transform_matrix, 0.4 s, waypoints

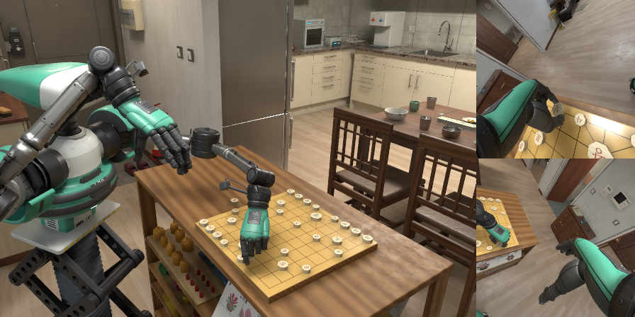R 467 -172 427, 0 0 -100, 100 0 0, 96, tips 15 -12 123, 21 106 124, 4 106 125, -13 107 122, -28 104 102. L 582 31 70, 0 -1 -100, -17 99 0, 13, tips 15 -28 124, 16 -67 125, 7 -45 63, -10 -43 56, -22 -41 51. Base. Camera 892 -798 751, -35 85 -40, 93 37 -2
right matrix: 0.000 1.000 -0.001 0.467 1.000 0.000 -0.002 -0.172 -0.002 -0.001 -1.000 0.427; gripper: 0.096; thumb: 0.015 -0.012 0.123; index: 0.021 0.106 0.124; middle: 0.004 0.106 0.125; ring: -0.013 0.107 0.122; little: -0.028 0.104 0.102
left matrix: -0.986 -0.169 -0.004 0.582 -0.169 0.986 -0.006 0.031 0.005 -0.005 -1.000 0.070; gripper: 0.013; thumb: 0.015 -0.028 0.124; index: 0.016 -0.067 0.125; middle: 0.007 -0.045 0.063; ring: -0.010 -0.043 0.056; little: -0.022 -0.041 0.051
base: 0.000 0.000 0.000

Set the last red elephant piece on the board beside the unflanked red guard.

right matrix: 0.000 1.000 -0.001 0.466 1.000 0.000 -0.002 -0.171 -0.002 -0.001 -1.000 0.428
left matrix: -0.988 -0.157 0.004 0.583 -0.157 0.988 -0.008 0.030 -0.002 -0.008 -1.000 0.070; gripper: 0.000; thumb: 0.016 -0.039 0.121; index: 0.017 -0.055 0.122; little: -0.021 -0.041 0.051
